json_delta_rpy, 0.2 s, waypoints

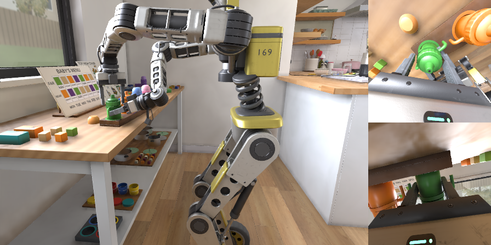R 511 -10 855, 94 -5 -33, 5 100 0, 56. L 519 -11 899, 0 0 -100, -81 -59 0, 71. Base. Camera 104 897 1061, 12 -96 -26, -99 -12 0

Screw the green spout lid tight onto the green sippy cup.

{"right": {"position": {"x": 0.1, "y": 0.0, "z": 0.0}, "rotation": {"roll": 0.0, "pitch": 0.1, "yaw": -0.1}, "grip": 0.42}, "left": {"position": {"x": 0.5, "y": 0.8, "z": 0.0}, "rotation": {"roll": 0.0, "pitch": 0.0, "yaw": 27.5}}}
